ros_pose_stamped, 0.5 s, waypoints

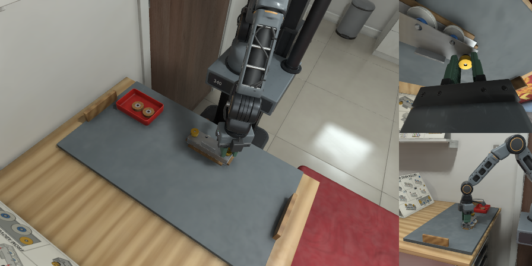R 472 147 74, 1 0 -100, -62 78 -1, 24. Camera 948 244 726, -57 -25 -78, -52 84 12
pose: {position: {x: 0.4723, y: 0.1471, z: 0.0744}, orientation: {x: -0.331, y: 0.944, z: -0.002, w: 0.004}}
gripper: {position: 0.0243}

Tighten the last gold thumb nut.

pose: {position: {x: 0.4724, y: 0.1480, z: 0.0751}, orientation: {x: 0.267, y: 0.964, z: 0.001, w: 0.005}}
gripper: {position: 0.0004}
